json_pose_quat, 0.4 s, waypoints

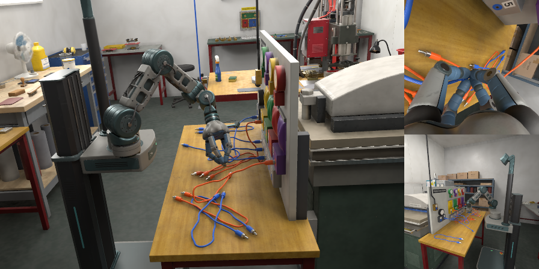R 484 -144 904, 21 -65 -73, -52 -71 48, 4, tips 0 -17 154, 9 0 159, 0 6 159, -16 0 154. Base. Camera 522 -1462 1522, -8 93 -36, 100 6 -7
{"arm": {"position": [0.484, -0.144, 0.904], "rotation": [0.312, 0.904, -0.221, 0.192], "gripper": 0.004, "thumb": [0.000, -0.017, 0.154], "index": [0.009, 0.000, 0.159], "middle": [0.000, 0.006, 0.159], "ring": [-0.016, 0.000, 0.154]}, "base": [0.000, 0.000, 0.000]}

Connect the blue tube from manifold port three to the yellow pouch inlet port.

{"arm": {"position": [0.430, -0.099, 0.964], "rotation": [0.299, 0.922, -0.059, 0.238], "gripper": 0.000, "thumb": [0.000, 0.016, 0.129], "index": [-0.046, 0.000, 0.095], "middle": [0.000, -0.049, 0.093], "ring": [0.029, 0.000, 0.110]}}
